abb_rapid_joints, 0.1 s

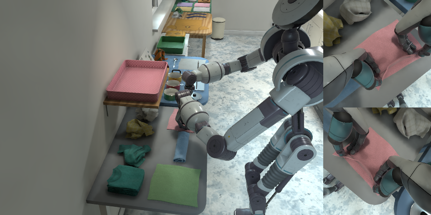R joints 29 53 -32 104 59 -87 22, 479 -345 779, -63 -1 -77, 76 18 -63, 14, tips 21 41 152, 30 75 154, 6 77 154. L joints 51 7 -62 88 40 -96 55, 498 -179 775, -64 0 -77, -76 16 63, 18, tips 21 -38 153, 30 -77 155, 6 -76 154. Torso joints 535. Base. Camera 456 1285 1892, 13 -82 -56, -99 -15 -1
T_ROB_R: MoveAbsJ [29.4,52.8,-32.0,104.0,58.6,-87.2,21.6], vmax, fine, tool0;
T_ROB_R: g_MoveTo 14.3;
T_ROB_R: Set_thumb [21.5,41.4,152.2];
T_ROB_R: Set_index [29.9,75.2,153.9];
T_ROB_R: Set_middle [5.8,77.0,154.1];
T_ROB_L: MoveAbsJ [50.5,7.1,-61.6,88.3,40.4,-96.1,55.2], vmax, fine, tool0;
T_ROB_L: g_MoveTo 17.9;
T_ROB_L: Set_thumb [21.2,-38.3,153.2];
T_ROB_L: Set_index [29.7,-77.1,154.8];
T_ROB_L: Set_middle [6.1,-76.3,154.0];
Set_torso [535.0];
Set_base [0.0,0.0,0.0];

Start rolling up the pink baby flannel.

T_ROB_R: MoveAbsJ [30.3,52.4,-31.9,103.4,58.3,-87.1,21.2], vmax, fine, tool0;
T_ROB_R: g_MoveTo 4.9;
T_ROB_R: Set_thumb [22.4,47.4,150.6];
T_ROB_R: Set_index [29.9,71.6,152.4];
T_ROB_R: Set_middle [5.8,74.7,153.2];
T_ROB_L: MoveAbsJ [51.2,6.9,-61.5,87.6,39.9,-95.7,54.8], vmax, fine, tool0;
T_ROB_L: g_MoveTo 19.4;
T_ROB_L: Set_thumb [21.2,-38.5,153.2];
T_ROB_L: Set_index [29.7,-77.2,154.9];
T_ROB_L: Set_middle [5.1,-79.8,155.0];
Set_base [-0.1,0.0,0.0];
